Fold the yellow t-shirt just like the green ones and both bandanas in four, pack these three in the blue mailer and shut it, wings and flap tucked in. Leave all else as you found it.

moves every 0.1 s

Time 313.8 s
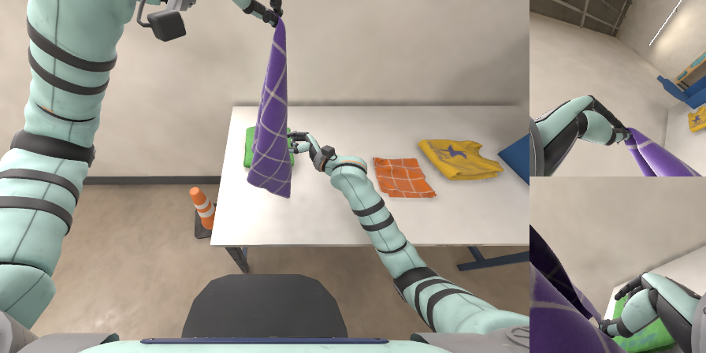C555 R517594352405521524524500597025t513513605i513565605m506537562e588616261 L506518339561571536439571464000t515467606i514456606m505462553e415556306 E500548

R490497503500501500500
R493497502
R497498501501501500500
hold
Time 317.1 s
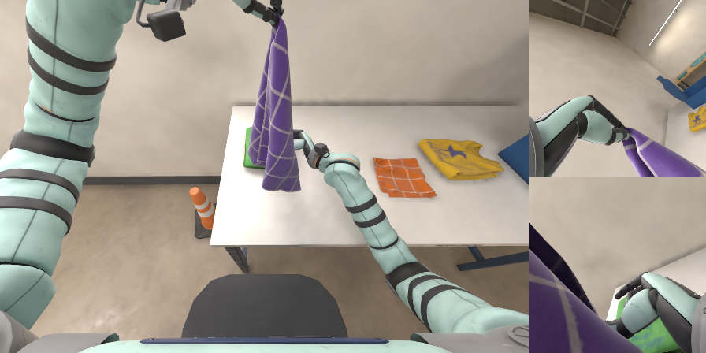C555 R514593353405521522523500597029t513510605i513568605m506537562e586616264 L506518339561571536439571464000t515466605i514456606m505462553e415556306 E500548

R499499502500491500500
R500498502500490500500
R500498503500490500500
R500498503500490500500
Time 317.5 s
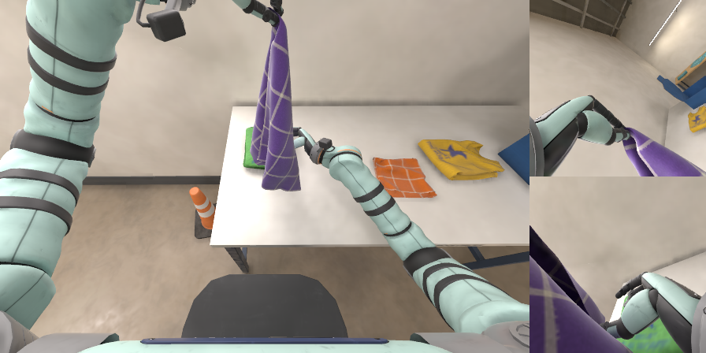C555 R513593354403521508509500600032t513509605i513570605m506537562e596608271 L506518339561571536439571464000t515466605i514456606m505462553e414556306 E500548

R499498502500490500500
R500499501500492500500
R500499501500495500500
R500498500
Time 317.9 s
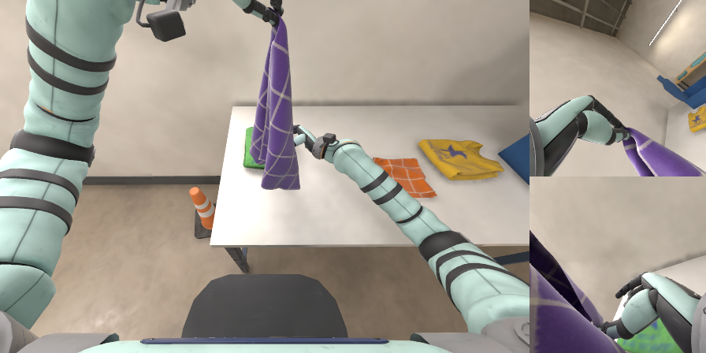C555 R513593355402521497497500600032t513509605i513570605m506537562e601601276 L506518339561571536439571464000t515466605i514456606m505462553e414555306 E500548

hold
hold
hold
hold
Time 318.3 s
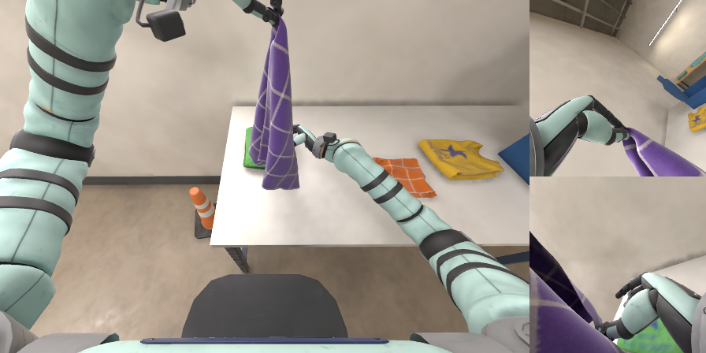C555 R513593355402521497497500600032t513509605i513570605m506537562e601600276 L506518339561571536439571464000t515466605i514456606m505462553e414555306 E500548

hold
hold
hold
hold
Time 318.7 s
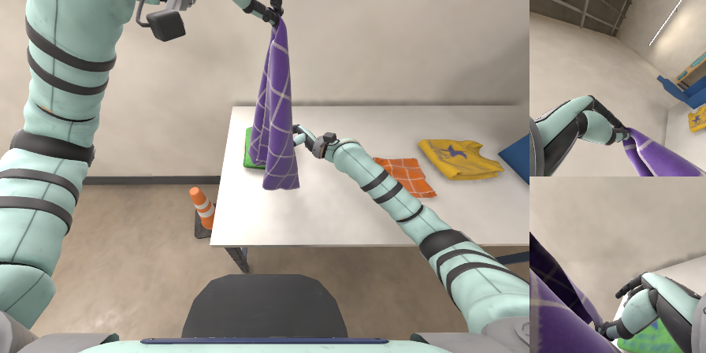C555 R513593355402521497497500600032t513509605i513570605m506537562e601600276 L506518339561571536439571464000t515466605i514456606m505462553e414555306 E500548

hold
hold
hold
R499498496500498500500
R499497494500497500500
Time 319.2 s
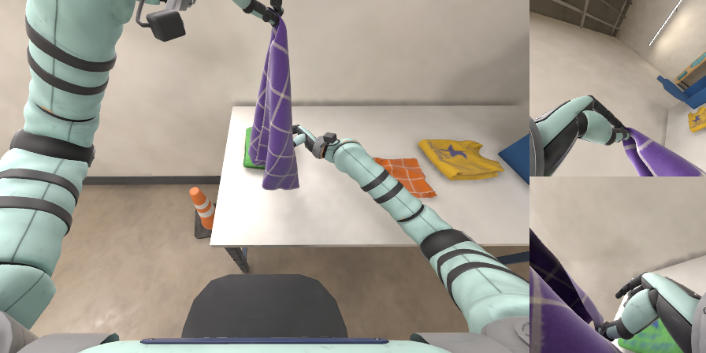C555 R513593354402521495495500600032t513509605i513570605m506537562e602600276 L506518339561571536439571464000t515466605i514456606m505462553e414555306 E500548

R499497494500495500500
R498497494500494500500
R494498495500495500500
R491498496500497500500
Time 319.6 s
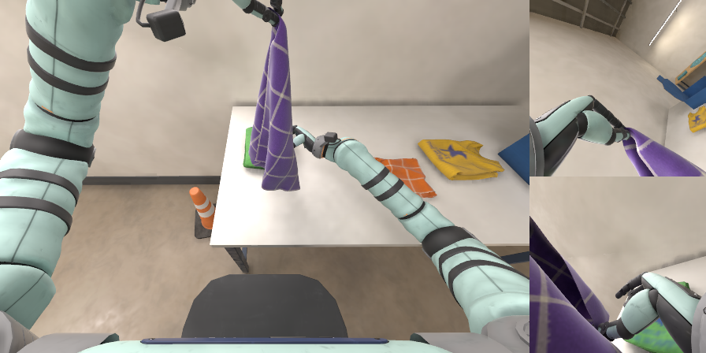C555 R511593352403520488487500599032t513509605i513570605m506537562e602599278 L506518339561571536439571464000t515466605i514456606m505462553e414555306 E500548

R489498497500498500500
R489498498
R490499499
R490499499
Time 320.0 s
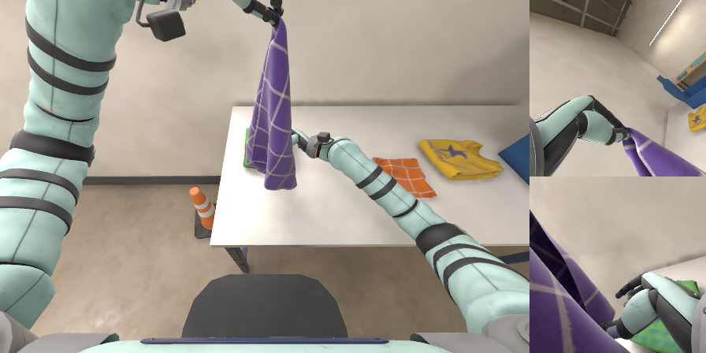C555 R507593352403520486486500599032t513509605i513570605m506537562e600599279 L506518339561571536439571464000t515466605i514456606m505462553e414555306 E500548

R492499499
R495499498
hold
R499498499
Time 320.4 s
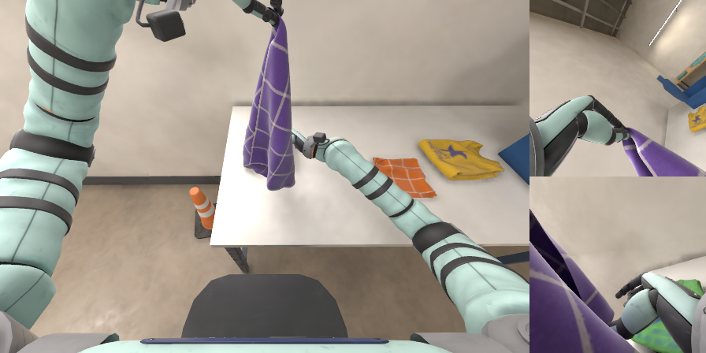C555 R505593352403520486486500599032t513509605i513570605m506537562e598599280 L506518339561571536439571464000t515466605i514456606m505462553e414555306 E500548

hold
hold
hold
hold
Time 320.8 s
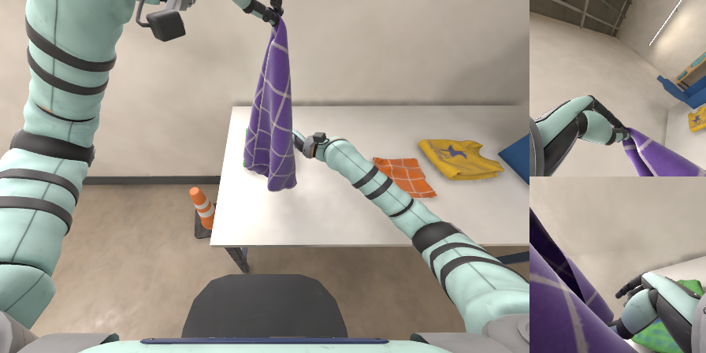C555 R505593352403520486486500599032t513509605i513570605m506537562e598599280 L506518339561571536439571464000t515466605i514456606m505462553e414555306 E500548

hold
hold
hold
hold
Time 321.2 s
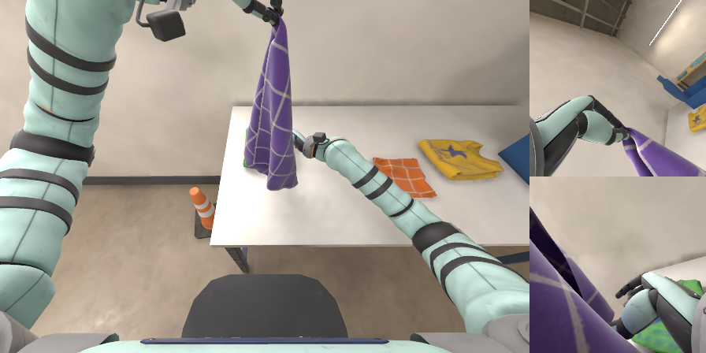C555 R505593352403520486486500599032t513509605i513570605m506537562e598599280 L506518339561571536439571464000t515466605i514456606m505462553e414555306 E500548

R500501499
R500505499
R501509499
R501513500
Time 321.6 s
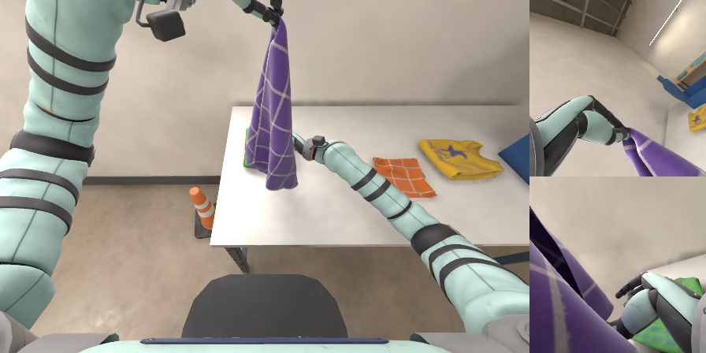C555 R505596352403520486486500599032t513509605i513570605m506537562e598600279 L506518339561571536439571464000t515466605i514456606m505462553e414555306 E500548

R501514500
R501513500
R500510499
R500506499
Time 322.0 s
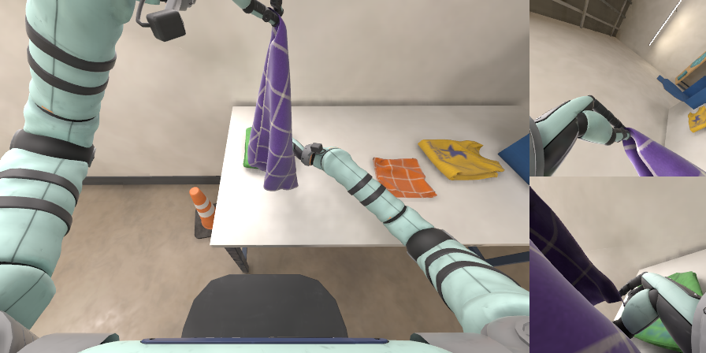C555 R505602352403520486486500599032t513509605i513570605m506537562e596603278 L506518339561571536439571464000t515466605i514456606m505462553e414555306 E500548

R501502499
hold
R500499499
hold
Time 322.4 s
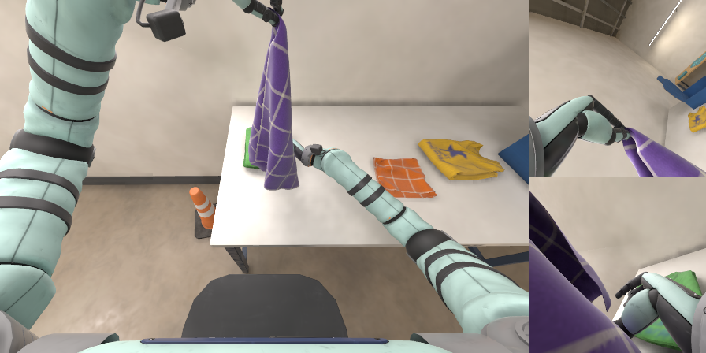C555 R506603352403520486486500599032t513509605i513570605m506537562e596604277 L506518339561571536439571464000t515466605i514456606m505462553e414555306 E500548

hold
hold
hold
hold
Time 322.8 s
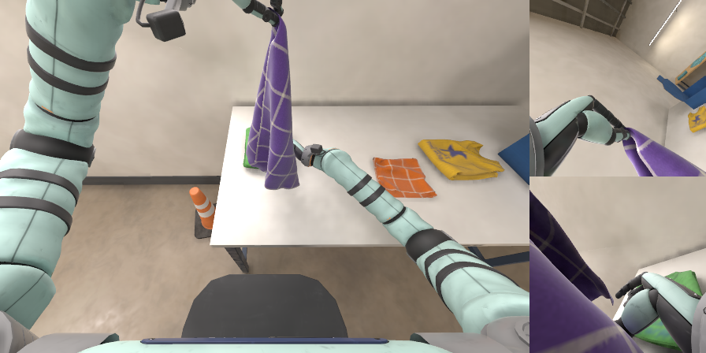C555 R506603352403520486486500599032t513509605i513570605m506537562e596604277 L506518339561571536439571464000t515466605i514456606m505462553e414555306 E500548

hold
hold
hold
hold
